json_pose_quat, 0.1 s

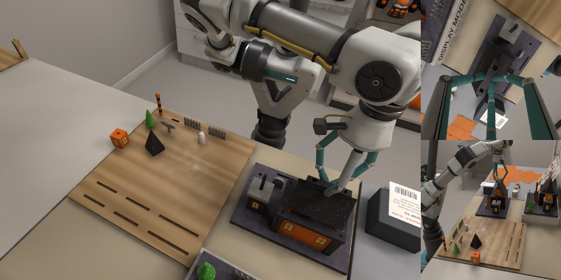R 483 216 202, 4 0 -100, -100 -1 -4, 10, tips 0 -19 199, 7 4 197, -5 4 197. Base. Camera 857 118 651, -61 -30 -74, -46 89 1
{"arm": {"position": [0.483, 0.216, 0.202], "rotation": [0.014, -0.712, 0.702, -0.012], "gripper": 0.010, "thumb": [0.000, -0.019, 0.199], "index": [0.007, 0.004, 0.197], "middle": [-0.005, 0.004, 0.197]}, "base": [0.000, 0.000, 0.000]}

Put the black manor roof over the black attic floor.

{"arm": {"position": [0.483, 0.216, 0.195], "rotation": [0.014, -0.711, 0.703, -0.012], "gripper": 0.000, "thumb": [0.000, 0.000, 0.192], "index": [0.004, -0.008, 0.194], "middle": [-0.003, -0.009, 0.194]}}
